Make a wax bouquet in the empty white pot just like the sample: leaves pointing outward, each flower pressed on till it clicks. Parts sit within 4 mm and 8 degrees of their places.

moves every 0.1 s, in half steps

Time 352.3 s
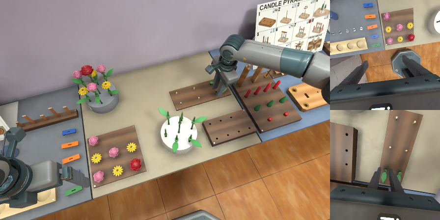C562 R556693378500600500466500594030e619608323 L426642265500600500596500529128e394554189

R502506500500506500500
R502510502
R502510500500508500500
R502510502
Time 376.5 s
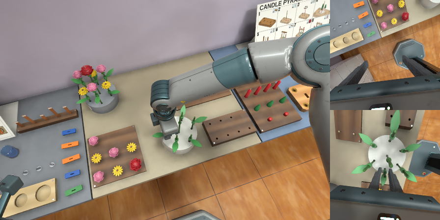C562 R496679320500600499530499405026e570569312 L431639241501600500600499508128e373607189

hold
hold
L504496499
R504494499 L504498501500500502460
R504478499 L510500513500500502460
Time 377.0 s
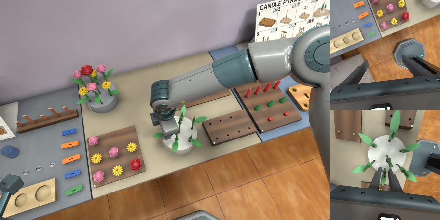C562 R496679320500600499530499405026e570569312 L431639241500600500600500508110e373606190

R504452499 L517508532500502500460
R502416500500498500500 L530526560500504500467
R506384501502492500500 L539542585500508500500
R519360503502474500500 L547560608500510500500
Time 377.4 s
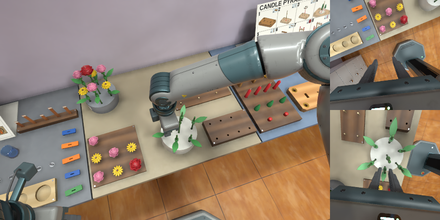C562 R497669321500600500531500405026e573564310 L434643249500600500600500507055e374607199

R538354508500454500500 L553570619500512500500e525516622
R566364518500434500500 L556576625502514500500e530510617
R594386530500418500500 L556578627502516502500e534514616
R620418540500410500500 L556578627502516502500e540522617
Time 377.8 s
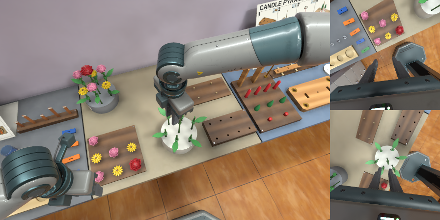C562 R504648323500600500558500418026e586558307 L442654268500600499600500500055e378609218

R637448548500406500500 L556580629502516502500
R648472552500404498500 L556580629502516502500
R652484553500404498500 L556582629504516499500
R654490551500404498500 L554582627504516499500
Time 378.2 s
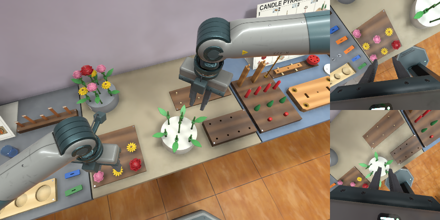C562 R526641331500600500591501458026e608562310 L450667288499600498600500491055e386614236

R654492551500404498500 L554582623504516499500
R654494551502404500500 L550582612
R654496553502404498500e623554485 L543576597502508502500
R654496551502404498500e616552478 L529564570
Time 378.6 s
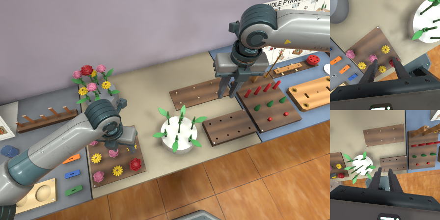C562 R550640340499600500600501509026e630570309 L458680306500600499599500484055e396622251

R650496552500408498500e604550476 L519550544
R639498547500424498500e591546474 L507534521504502499500
R624500542500444498500e575540476 L501522508
R596504532502466498500e554530482 L500512502
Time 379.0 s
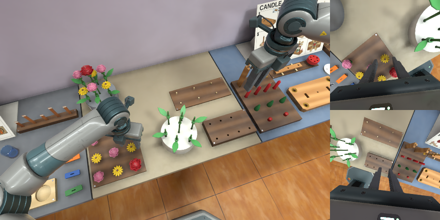C562 R573640348499600500586501550026e646578304 L461687312499600499598500482055e399625254

R568504522e536520486
R540506512
R523504507
hold
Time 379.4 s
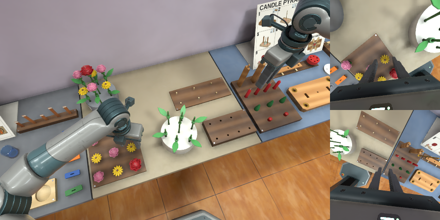C562 R582641351500600501582500557026e652580302 L461688312500600500598500482055e399626254

R504500499500500500500
hold
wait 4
R497498496 L499496496
hold
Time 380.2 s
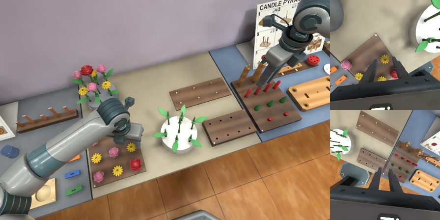C562 R582642351500600501582500557026e652581302 L461688312500600500598500482055e399626254

hold
L499498496
hold
hold
L500518498
